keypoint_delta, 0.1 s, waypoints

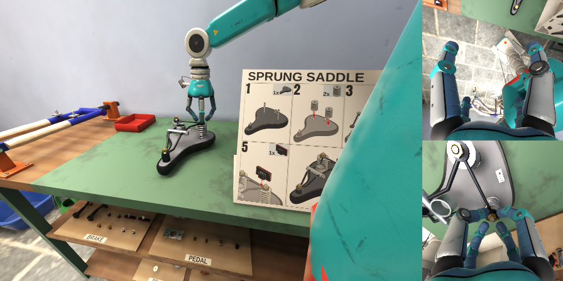R -33 167 474, 0 100 0, 99 0 12, 22, tips 0 -18 123, 18 0 123, 0 18 123, -18 0 124. L -252 -249 142, 0 100 0, 66 0 75, 126, tips 0 73 123, 73 0 123, 0 -73 123, -73 0 123. Base. Head -49 29. Camera 276, 0 48 88, 100 0 0

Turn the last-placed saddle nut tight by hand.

R500500500512500481489500516t500501500i501500501m500501500r501500500 L500501500 B500500500
